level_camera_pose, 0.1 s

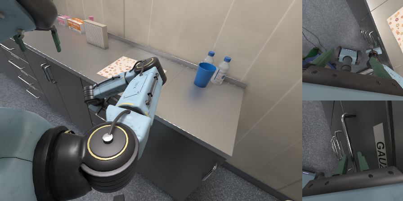R -196 613 587, 9 85 51, 47 -49 73, 30. L -402 271 547, 0 100 0, 97 0 22, 110. Camera 656, 8 67 74, 99 -12 0
R451653397509585551547451573030 L399568387500600500597500522110

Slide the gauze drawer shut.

R451651395509585551547451573030
